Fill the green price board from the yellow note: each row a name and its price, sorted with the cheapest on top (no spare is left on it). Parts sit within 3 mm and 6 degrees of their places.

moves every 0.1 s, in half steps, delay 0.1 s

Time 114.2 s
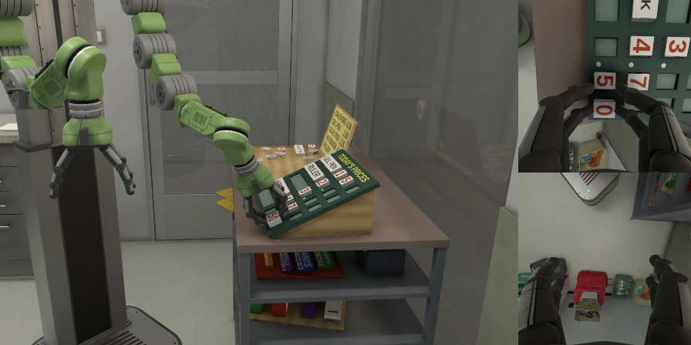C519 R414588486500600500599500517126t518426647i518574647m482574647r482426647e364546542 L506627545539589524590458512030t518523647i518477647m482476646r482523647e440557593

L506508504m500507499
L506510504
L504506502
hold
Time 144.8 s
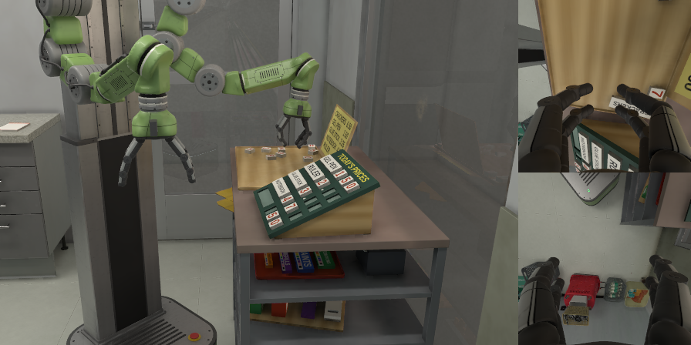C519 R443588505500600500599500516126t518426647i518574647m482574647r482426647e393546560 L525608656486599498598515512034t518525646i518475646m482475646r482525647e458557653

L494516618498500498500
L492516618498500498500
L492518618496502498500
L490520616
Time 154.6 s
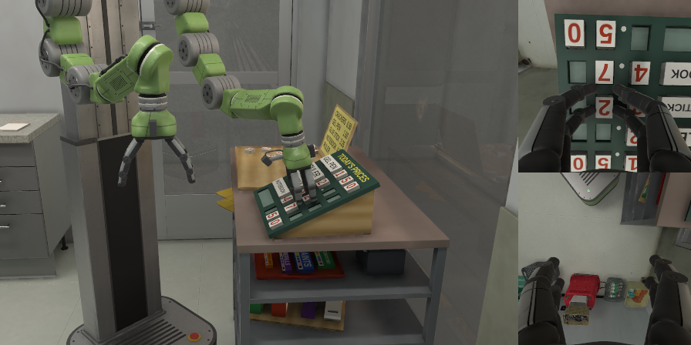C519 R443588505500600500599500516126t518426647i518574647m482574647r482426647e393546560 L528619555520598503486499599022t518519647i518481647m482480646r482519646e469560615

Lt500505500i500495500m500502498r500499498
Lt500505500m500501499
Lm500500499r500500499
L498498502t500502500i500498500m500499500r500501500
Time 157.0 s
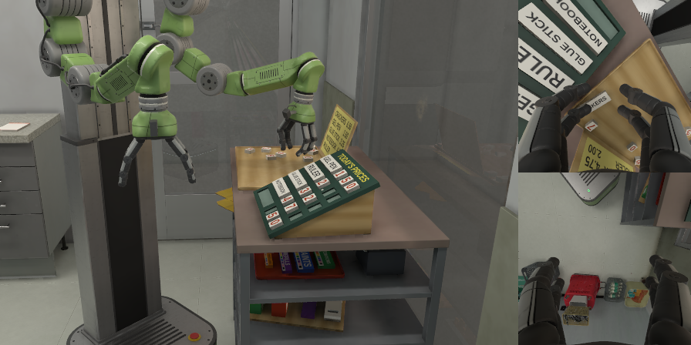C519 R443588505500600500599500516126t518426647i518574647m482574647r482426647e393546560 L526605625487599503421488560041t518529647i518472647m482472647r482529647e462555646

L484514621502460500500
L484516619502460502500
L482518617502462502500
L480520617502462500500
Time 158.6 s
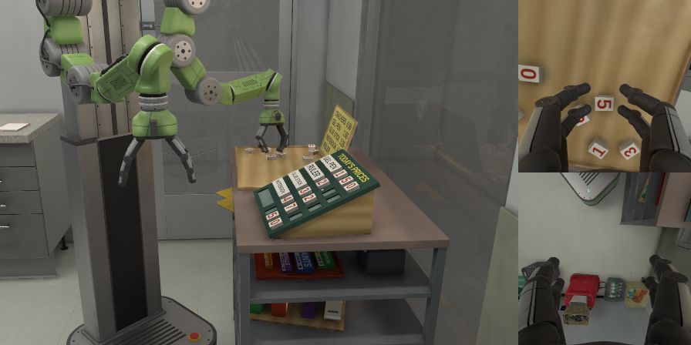C519 R443588505500600500599500516126t518426647i518574647m482574647r482426647e393546560 L511628701504598481403499475041t518529647i518472647m482472647r482529647e451566662

hold
L496498500
L496502502
L498516502
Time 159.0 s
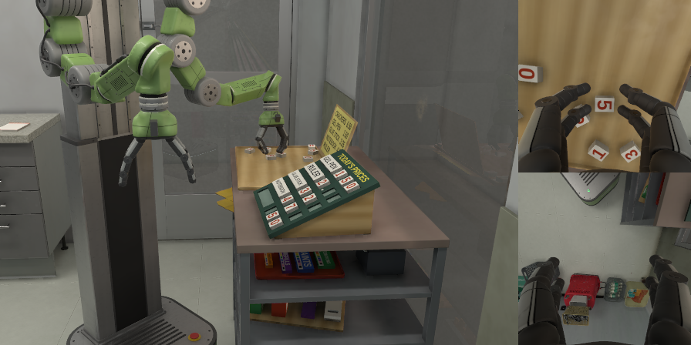C519 R443588505500600500599500516126t518426647i518574647m482574647r482426647e393546560 L511629701505598481403500475041t518529647i518472647m482472647r482529647e450567662

L498530500t500497500i500503500m500503500r500497500
L498526498t500495500i500505500m500505500r500495500
L498512500t500495500r500495500
Lt500495499i500507498m500507498r500494499
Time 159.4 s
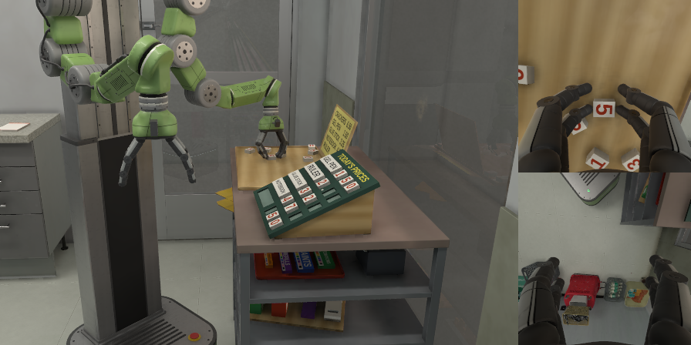C519 R443588505500600500599500516126t518426647i518574647m482574647r482426647e393546560 L511634701504598481403499475034t518525647i518475647m482475647r482526647e450568662

Lt500488496i500518494m500519494r500482494
L498490500t500500501i500500501m500501500r500498500
L498478500t500503501i500495501
L498462500t500506502i500491503
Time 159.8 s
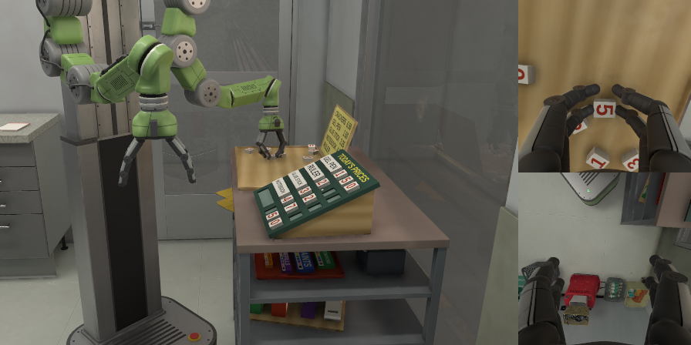C519 R443588505500600500599500516126t518426647i518574647m482574647r482426647e393546560 L511633701505598481403500475020t518519646i518483645m482476647r482524647e450568662

L498454500
L498466500
Lr500497500
Lm500502500
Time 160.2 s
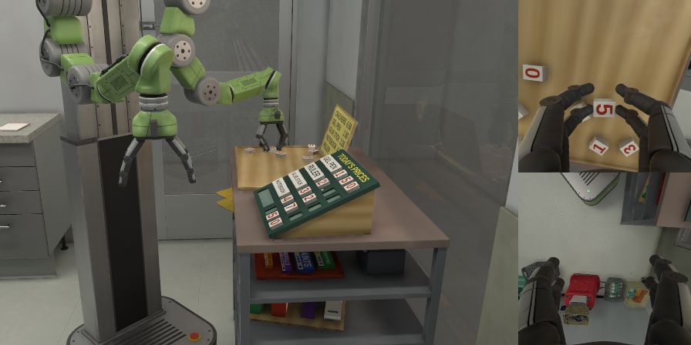C519 R443588505500600500599500516126t518426647i518574647m482574647r482426647e393546560 L511626701505598482403500475030t518523647i518477647m482476647r482524647e450566662

hold
Lm500503499r500497499
hold
L496498500
Lm500503499r500497499
L496498500m500504499
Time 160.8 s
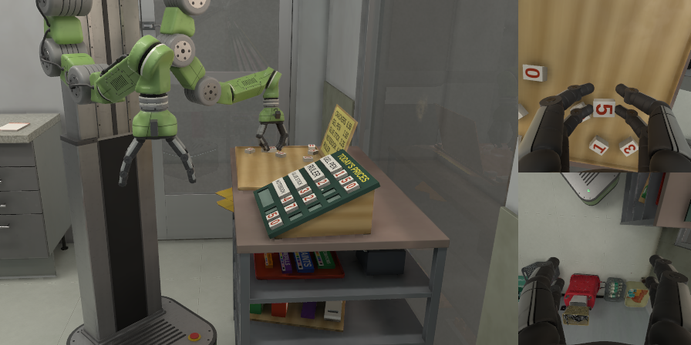C519 R443588505500600500599500516126t518426647i518574647m482574647r482426647e393546560 L511626701504598481403500475030t518523647i518477647m482476647r482524647e450566662

hold
hold
L507494472506508506500r500496499
L518486441512520512500
L525480415517538515500m500505499
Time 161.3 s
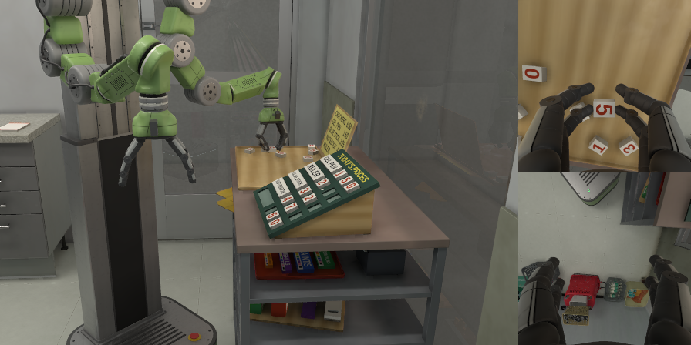C519 R443588505500600500599500516126t518426647i518574647m482574647r482426647e393546560 L511625699503598483403499476030t518523647i518477647m482476647r482524647e450566661

L525474403515556516500
L522470391508568512500
L520468387502572508500
L516468387498572504500
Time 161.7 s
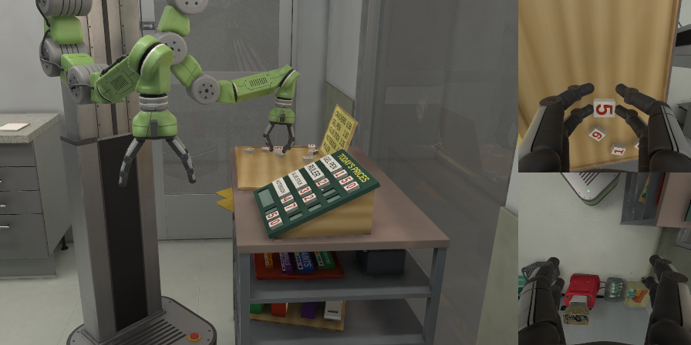C519 R443588505500600500599500516126t518426647i518574647m482574647r482426647e393546560 L516621680489599495401490511030t518523647i518477647m482476647r482524647e451564657

L516468387494574500500
L514468385492574500500m500505499
L512468386492574500500r500495498
L510468384492572500500
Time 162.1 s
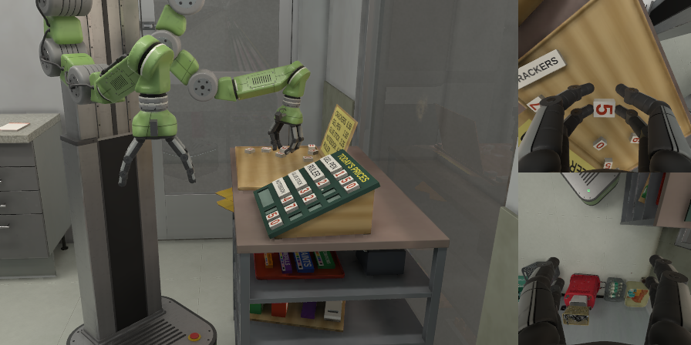C519 R443588505500600500599500516126t518426647i518574647m482574647r482426647e393546560 L520614657486599501420488559030t518523647i518477647m482476647r482524647e452560654

L510470384492572500500
L510472384492574500500m500506499
L510472384494574502500
L508474384494574502500m500506498
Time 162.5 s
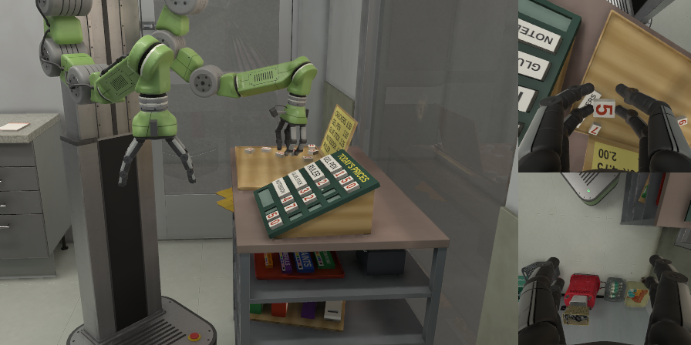C519 R443588505500600500599500516126t518426647i518574647m482574647r482426647e393546560 L522609633486599504460491591030t518523647i518477647m482476647r482524646e456556649

L506476384492574502500r500495499
L506478382492574502500e538470453
L506480382492572502500
L506484382492572504500
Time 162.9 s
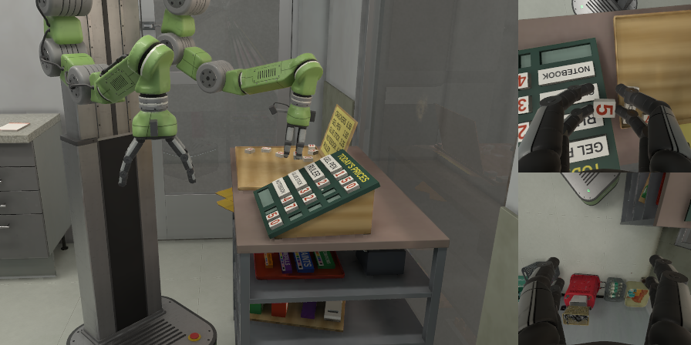C519 R443588505500600500599500516126t518426647i518574647m482574647r482426647e393546560 L524604609488599508512494599030t518523647i518477647m482477646r482524646e464551641

L506490382492572504500r500494499
L508494382492574504500
L506498382492574504500
L506504384494574500500
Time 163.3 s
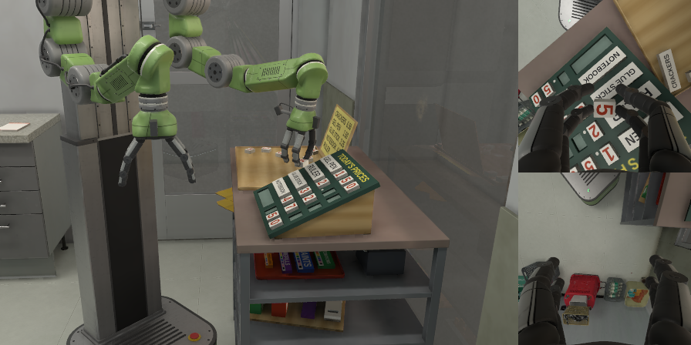C519 R443588505500600500599500516126t518426647i518574647m482574647r482426647e393546560 L525602584489599510560498580030t518523647i518477647m482477646r482524647e473545627

L506512386498572492500r500493499
L504520396505568478500m500506499
L503528408513562464500
L503536426518548453500
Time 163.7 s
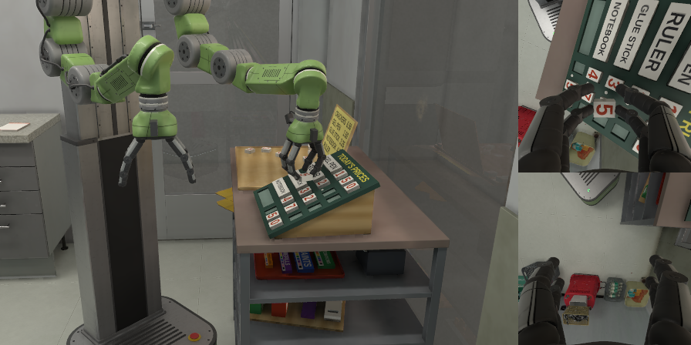C519 R443588505500600500599500516126t518426647i518574647m482574647r482426647e393546560 L527604561499599515591494541030t518523647i518477647m482477646r482524647e477540611

L506542442518534451500
L511542466515520459500
L514538486507510474500
L512524500502502486500r500493498
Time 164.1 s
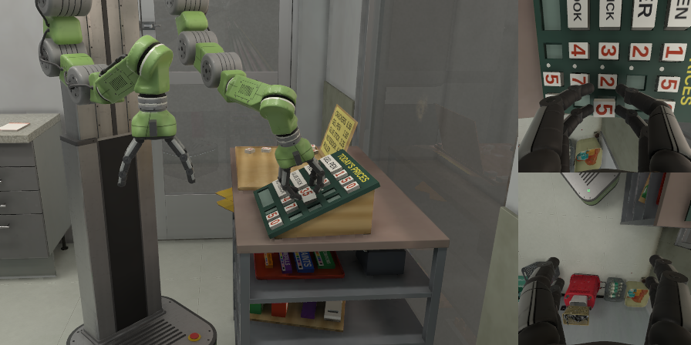C519 R443588505500600500599500516126t518426647i518574647m482574647r482426647e393546560 L529612548533591524592463512030t518523647i518477647m482476647r482523647e471542600

L506510506
Lm500507498
hold
hold
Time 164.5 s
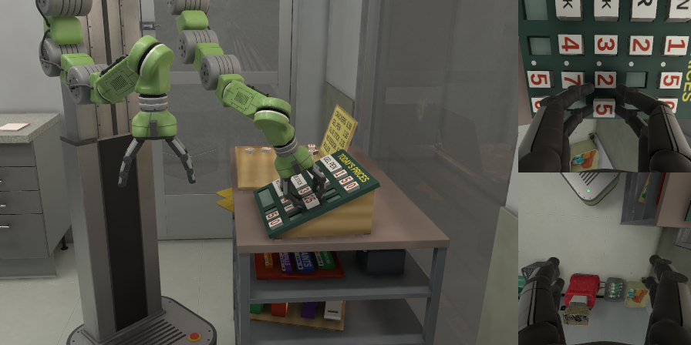C519 R443588505500600500599500516126t518426647i518574647m482574647r482426647e393546560 L530615548539589525590457511030t518523647i518477647m482476647r482523647e470543599

hold
hold
L502500504
hold
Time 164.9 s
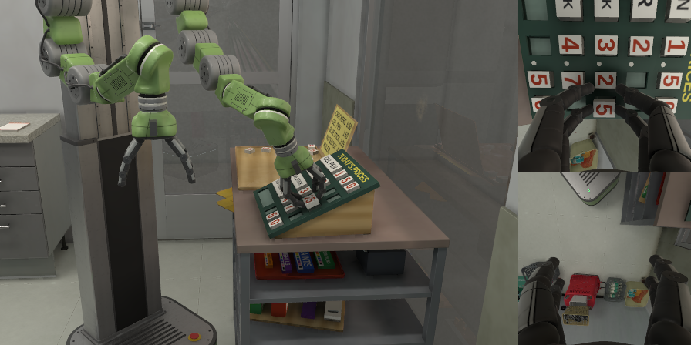C519 R443588505500600500599500516126t518426647i518574647m482574647r482426647e393546560 L530615548539589524590457511030t518523647i518477647m482476647r482523647e470543600

Lr500494498
Lm500508498r500494497
hold
L500500504
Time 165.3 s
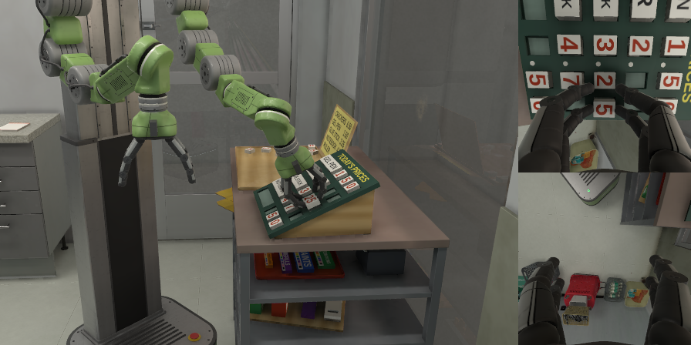C519 R443588505500600500599500516126t518426647i518574647m482574647r482426647e393546560 L531616548539589524590457511030t518523647i518477647m482476647r482523647e470543600

L504504504502500498500r500493498
L506508504502498498500
L504508504
L502506504r500493499
